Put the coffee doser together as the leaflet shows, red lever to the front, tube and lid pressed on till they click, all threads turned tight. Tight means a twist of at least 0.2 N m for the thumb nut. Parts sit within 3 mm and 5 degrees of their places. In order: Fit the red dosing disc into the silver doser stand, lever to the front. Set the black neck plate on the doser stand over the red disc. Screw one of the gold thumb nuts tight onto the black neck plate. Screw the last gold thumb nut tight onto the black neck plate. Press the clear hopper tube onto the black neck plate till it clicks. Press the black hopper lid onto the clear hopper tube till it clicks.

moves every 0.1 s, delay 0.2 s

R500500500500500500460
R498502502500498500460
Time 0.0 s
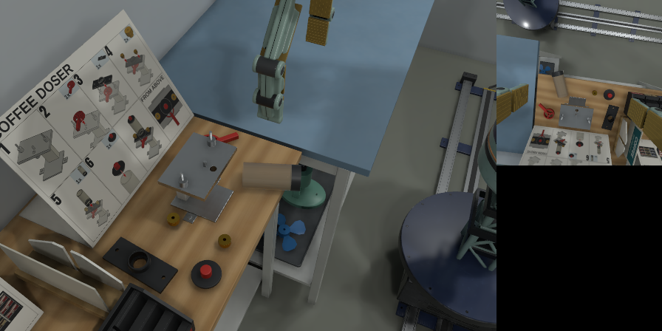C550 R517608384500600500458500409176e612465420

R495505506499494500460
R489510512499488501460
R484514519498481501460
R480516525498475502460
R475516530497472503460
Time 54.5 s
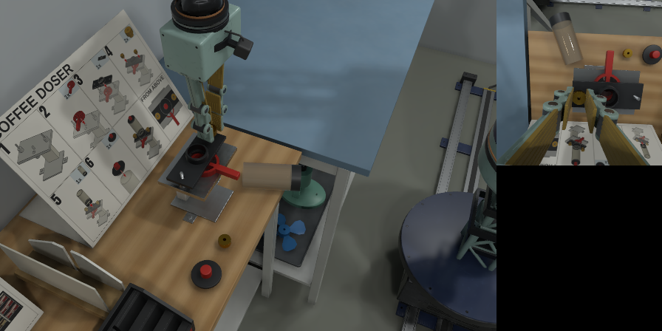C550 R481662413500600500443500418024e566497428

R499500501500542500500
R499500501500542500500
R499500501500542501500
R500500501500541501500
R500500501500541500500
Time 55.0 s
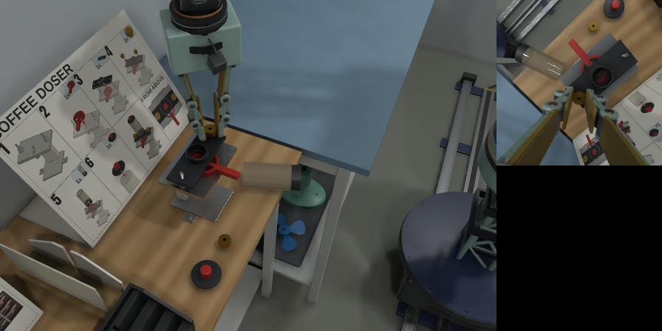C550 R481662413500600500402500482024e566497428

R500500501500542500500
R500500501500542500500
R500500501500542500500
R500500501500541500500
R500500501501541500500
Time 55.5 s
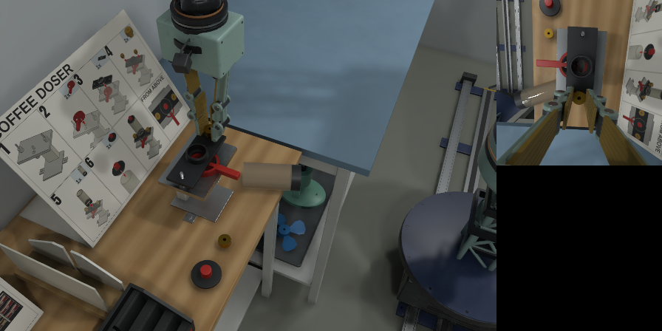C550 R481662413500600500417500556024e566497428

R500500501500540500510
R501500501500526500500
R501500501500510500500
hold
hold
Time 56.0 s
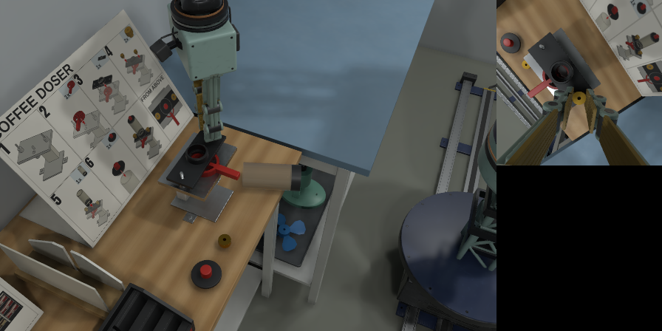C550 R481662414500600500465500594027e566497428

hold
hold
hold
R500500500500483500500
R500500500500466500500
R500499500500459500500
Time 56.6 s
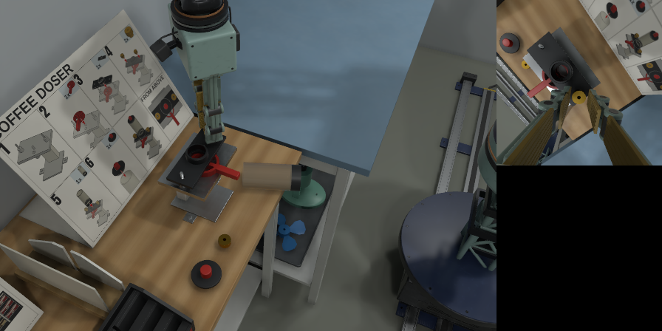C550 R481662414500600500463500593034e566497428

R500500500500459500500
R500500500500459500500
R500500500500459500500
R500500500500459500500
R500500500500459500500
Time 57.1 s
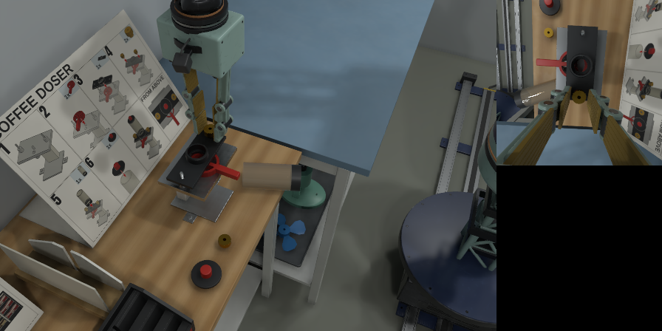C550 R481662414500600500410500543034e566497428

R500500500500459500500
R500500500500460500500
R500500500500460500500
R500500500500459500500
R500500500500459500500
